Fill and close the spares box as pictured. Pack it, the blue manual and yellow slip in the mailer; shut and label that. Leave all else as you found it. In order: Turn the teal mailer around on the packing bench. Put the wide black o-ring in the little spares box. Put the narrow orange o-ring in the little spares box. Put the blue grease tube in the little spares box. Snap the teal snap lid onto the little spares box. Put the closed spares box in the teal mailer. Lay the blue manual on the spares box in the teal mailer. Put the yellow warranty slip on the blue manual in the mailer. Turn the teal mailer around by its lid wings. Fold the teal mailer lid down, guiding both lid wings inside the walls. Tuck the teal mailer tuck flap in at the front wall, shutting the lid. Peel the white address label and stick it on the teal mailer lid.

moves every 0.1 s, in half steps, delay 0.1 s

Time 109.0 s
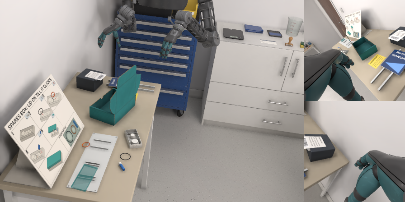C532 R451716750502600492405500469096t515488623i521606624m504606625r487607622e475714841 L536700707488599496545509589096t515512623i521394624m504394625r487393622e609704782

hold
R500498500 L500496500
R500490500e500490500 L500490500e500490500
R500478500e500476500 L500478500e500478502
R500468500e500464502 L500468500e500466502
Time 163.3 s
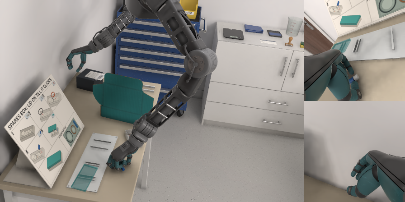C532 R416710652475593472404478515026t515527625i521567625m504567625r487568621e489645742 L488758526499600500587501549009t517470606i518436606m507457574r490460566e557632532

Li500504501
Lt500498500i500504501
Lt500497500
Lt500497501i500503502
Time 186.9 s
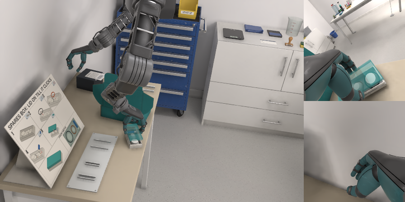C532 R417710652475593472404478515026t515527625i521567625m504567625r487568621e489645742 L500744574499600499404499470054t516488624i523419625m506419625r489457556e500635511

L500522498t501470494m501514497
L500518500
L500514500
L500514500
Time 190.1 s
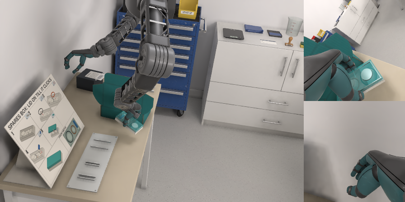C532 R413708646456584468410460518026t515527625i521567625m504567625r487568621e493649736 L494733580478596519450506413054t515488624i523419625m507419625r489457556e516620500

L480476512514466501500
L478472512513464502500
L477472510512464500500
L476470511514466499500
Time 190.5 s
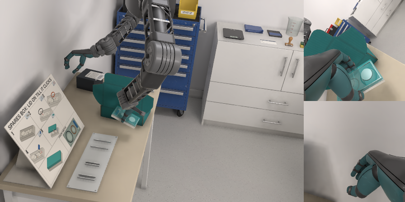C532 R413708646456584468410460518026t515527625i521567625m504567625r487568621e493649736 L490727583472593522475515404054t515488624i523419625m507419625r489457556e521617500

L472468513514466501500
L472468511512464500500
L470468512512464498500
L468468512514464497500
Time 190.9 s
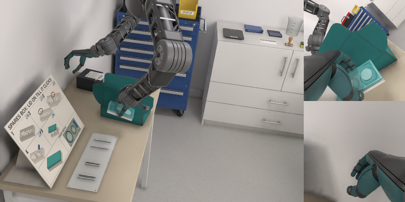C532 R414708646456584468410460518026t515527625i521567625m504567625r487568621e493649736 L484721585467591523500524403054t515488624i523419625m507419625r489457556e529615501

L466466512514466499500
L465468510514466497500
L463468511514466497500
L461466511514464497500
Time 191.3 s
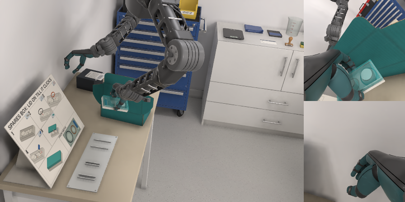C532 R414708646456584468410460518026t515527625i521567625m504567625r487568621e493649736 L476714587463590523525534409054t515488624i523419625m507419625r489457556e539615505

L461466511514464497500
L461468509513466496500
L459468508515466495500
L459466508515466495500
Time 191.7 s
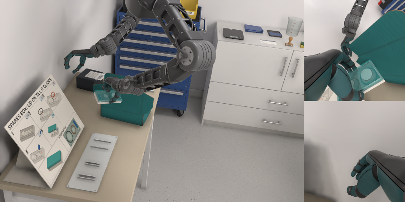C532 R414708646456584468410460518026t515527625i521567625m504567625r487568621e493649736 L468706590460589522548541423054t515488624i523419625m507419625r489457556e549617512

L459468508515468493500
L459468508517468493500
L456468506517468493500
L458466506517468493500
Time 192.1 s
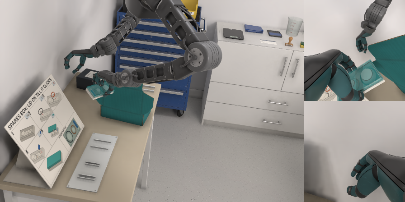C532 R413708646456584468410460518026t515527625i521567625m504567625r487568621e493649736 L459699591459588523567547443054t515488624i523419625m507419625r489457556e556621521

L456466502517468493500
L457466500519468491500
L455466500519470491500
L455464498519470491500
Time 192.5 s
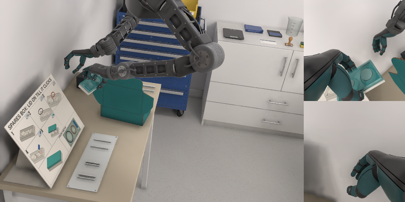C532 R414708646456584468410460518026t515527625i521567625m504567625r487568621e493649736 L449692592459588525582548467054t515488624i523419625m507419625r489457556e561627531

L455462498520470488500
L455462496520472486500
L453460490520474486500
L453458488522474486500
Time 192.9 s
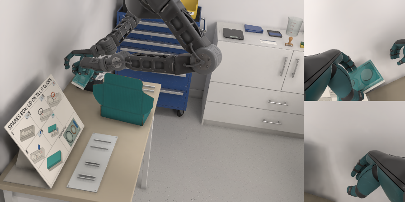C532 R414708646456584468410460518026t515527625i521567625m504567625r487568621e493649736 L440684591461587530590542492054t515488624i523419625m507419625r489457556e562633542

L453456486523474484500
L455456486521478484500
L472470491513488492500
L491490498504496497500
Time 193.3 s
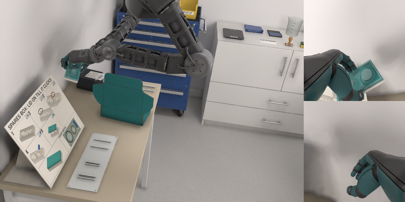C532 R413708646456584468410460518026t515527625i521567625m504567625r487568621e493649736 L430675589466586538594531515054t514488624i523419625m507419625r489457556e557641549

hold
hold
hold
B499497505
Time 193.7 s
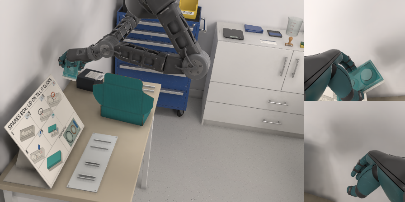C532 R413708646456584468410460518026t515527625i521567625m504567625r487568621e493649736 L429674589466586538594529518054t514488624i523419625m507419625r489457556e556643550

B497492515
B495486526
B492480537
B489474546
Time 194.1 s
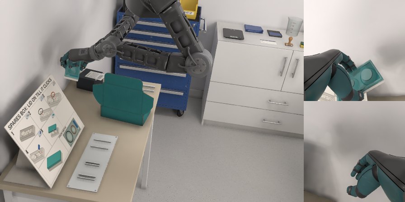C532 R414708645457584466410460515026t515527625i521567625m504567625r487568621e489649739 L431674589465586537593529521054t514488624i523419625m507419625r489457556e560643555

B487470555
B483466562
B479463569
B476461574
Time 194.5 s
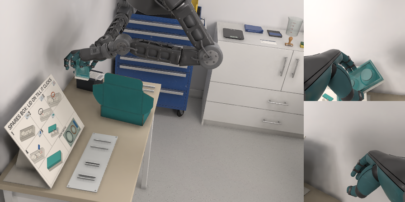C532 R415708645463584460409459500026t515527625i521567625m504567625r487568621e475649749 L441674591459586531589529536054t514488624i523419625m507419625r489457556e574643579

B473461577
B470461579
B467463580
B465465579
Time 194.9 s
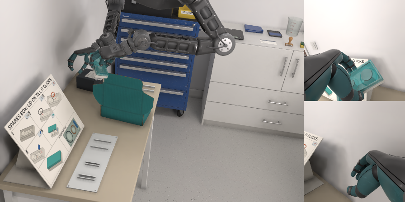C532 R422708645473584453411460479026t515527625i521567625m504567625r487568621e456649760 L460674599453586521578529555054t514488624i523419625m507419625r489457556e591642617

B465468576
B465473571
B467478566
B470481559
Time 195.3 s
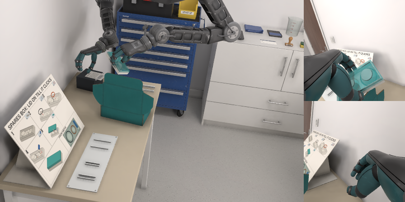C532 R432708647484584448418459459026t515527625i521567625m504567625r487568621e440649766 L480674611450586510563529572054t514488624i523419625m507419625r489457556e604642658

B474485551
B478489542
B483492533
B488495522
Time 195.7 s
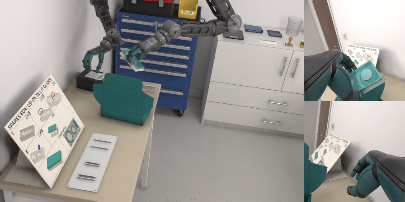C532 R442708648493584446425460447026t515527625i521567625m504567625r487568621e431649768 L495674620449586501551529581054t514488624i523419625m507419625r489457556e610642686

B494498511
hold
hold
hold
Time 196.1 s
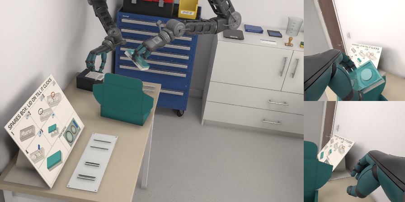C532 R445708649495584446428460444026t515527625i521567625m504567625r487568621e429649768 L499674623449586499548529583054t514488624i523419625m507419625r489457556e611643694

hold
L492542514500494490500
L483586528500488478500
L476604535501486473500
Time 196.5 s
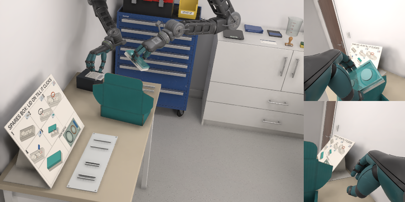C532 R446708648496584446428460444026t515527625i521567625m504567625r487568621e429649768 L499677623451587498547528584054t514488624i523419625m507419625r489457556e608643697

L479602530501486473500e429516545
L480604526501484471500e445520512
L479604520501484471500e452526491
L479602510503482473500e450534472
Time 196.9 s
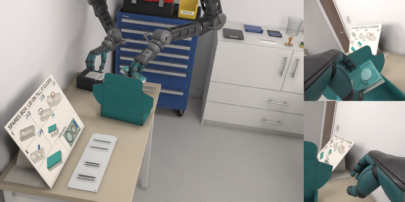C532 R445708649495584446428460444026t515527625i521567625m504567625r487568621e429649768 L495700630471595495542518589054t514488624i523419625m507419625r489457556e593648707

L482602501505480473500e451538454
L480604491505480473500e448542436
L479596486506480475500e446538428
L488558488505488485500e464522450
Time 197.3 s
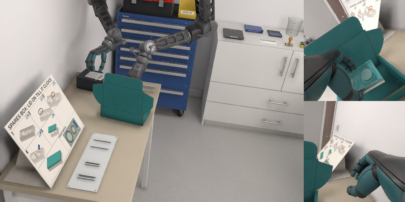C532 R445708649495584446428460444026t515527625i521567625m504567625r487568621e429649768 L491724631491599495531507595054t514488624i523419625m507419625r489457556e582656698

L497518494503496495500e487506482
Le500502498
L500500500500500500500
hold
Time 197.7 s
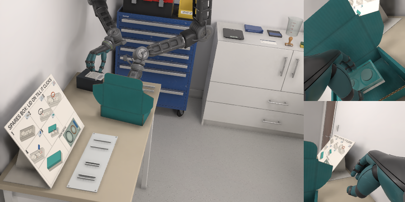C532 R445708649495584446428460444026t515527625i521567625m504567625r487568621e429649768 L490731629498600497526503596054t514488624i523419625m507419625r489457556e577659692

L500502498i498514498m500516496
L494522489500498500500e498506468
L490544477e494514436
L491556475e495512428
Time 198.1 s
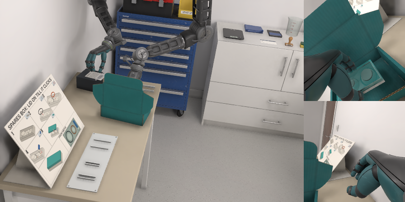C532 R445708649495584446428460444026t515527625i521567625m504567625r487568621e429649768 L489733628498600497526503597054t514488624i523419625m507419625r489457556e577659689

L497556486e494508436
L499548494e491504461
L499538496e487504482
L500530500e489504494
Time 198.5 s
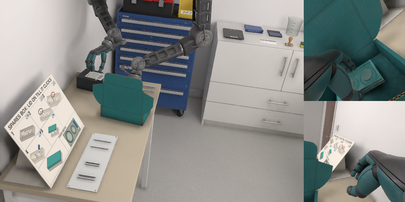C532 R445708649495584446428460444026t515527625i521567625m504567625r487568621e429648768 L488745625499600497525503597054t514488624i522419625m507419625r489457556e575661676

L500522502e491502498
Le494500499
L500504500t501478497i499510499m500512498
Lt501492500i500503500m500504500
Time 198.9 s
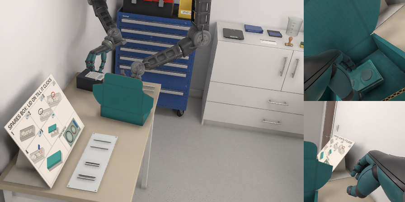C532 R445708649495584446428460444026t515527625i521567625m504567625r487568621e429648768 L488750624499600497525503597054t514488624i522419625m507419625r489457556e573662675

L500502502t500501500i500499500m500499500
L500502502t500503500i500497500m500497500
Lt500504500i500495500m500495500
Lt501505500i500495500m500495500r500502504
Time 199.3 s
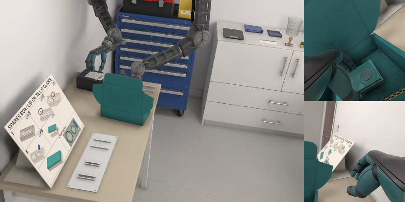C532 R445708649495584446428460444026t515527625i521567625m504567625r487568621e429648768 L488750624499600497525503597058t514490624i522417625m507417625r489457556e573662675

Lt501502500i501498500m499498500r501503506
Lr501503507
L500500500500498500500t500499500r500501505
Lr500500504
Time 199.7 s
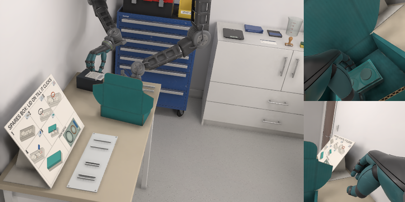C532 R445708649495584446428460444026t515527625i521567625m504567625r487568621e429648768 L488750625499600497525503597065t515494624i523414625m507413625r490460562e573662675

Lt500499500
L500498500
hold
hold
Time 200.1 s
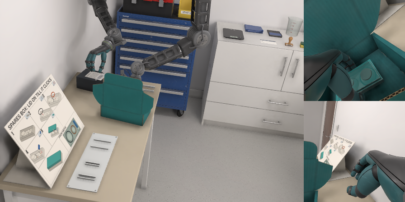C532 R445708649495584446428460444026t515527625i521567625m504567625r487568621e429648768 L488750625499600497524503597064t515493624i523414625m506413625r490460566e573662676

hold
hold
R485468486499512496500 L500476502e515500495
R469436475498524490500 L501448504e529498493
R464422468498530488500 L501426506e533494502
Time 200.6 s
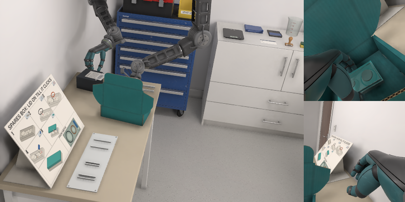C532 R443703647494584445424461449026t515527625i521567625m504567625r487568621e429649767 L488746625498600497524503597064t515493624i523414625m506413625r490460566e574662675

R462422470498530488500 L497420515500498502500t500495500i500505500m500505500e529492515
R464424470498530488500 L486430543505494507500e517494527
R464424470498530488500 L475448574510490510500t500495500i500505500m500505500e510498521
R462424470500530488500 L473470594510490508500t500496500i500502500m500502500e498498525
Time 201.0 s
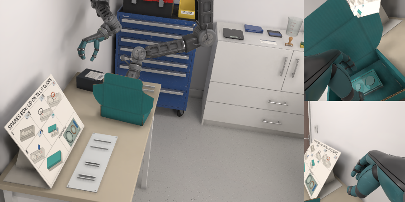C532 R435687640490583446411468468026t515527625i521567625m504567625r487568621e434652764 L486731632495600500521501598056t515489624i523418625m506418625r490460566e580660678

R464428472500528490500 L476490600509490504500t501489499i500505500m500505499r500500498e487496541
R478454482499518494500 L476504604511492502500t500498500i500502500m500502500r500501500e479496551
L477512606512496500500t500502500i501500500m500500501r500500501e476496549
L478520604512498498500i500498500m500498500r500500501e473496543
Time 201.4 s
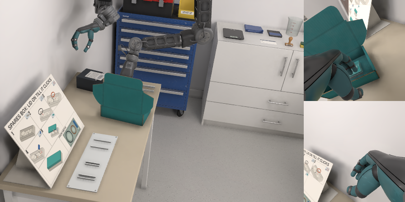C532 R429674636487584447405474483026t515527625i521567625m504567625r487568621e441657755 L481729654491599507515495599046t515482624i523422625m506421625r490460565e578660686

L478526602511500496500m500499500
L478530600511502492500
L480532601512500490500e457494532
L482532601510498488500e453500511
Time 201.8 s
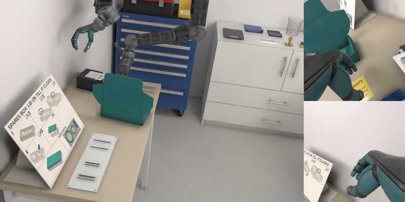C532 R429675636487584447405474483026t515527625i521567625m504567625r487568621e441657755 L476735676496599515515486598051t515486624i523420625m506420625r490460566e571658695

L485528594508498488500e452506491
L490516557505498493500e467504488
L497506519
hold
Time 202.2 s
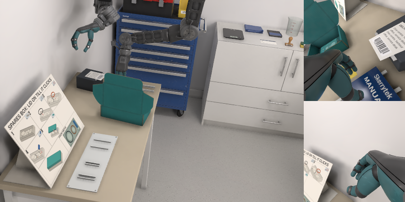C532 R429674636487584447405474483026t515527625i521567625m504567625r487568621e441657755 L474740693502598520512480597051t515486624i523420625m506420625r490460566e562659695

hold
L504520497502500500500t500499500m500501500e497506482
L509538494502498500500t500494500i500502500m500503499r500500499e492510467
L511542492502498500500t500499500i501500500m500501500r500499500e491510463
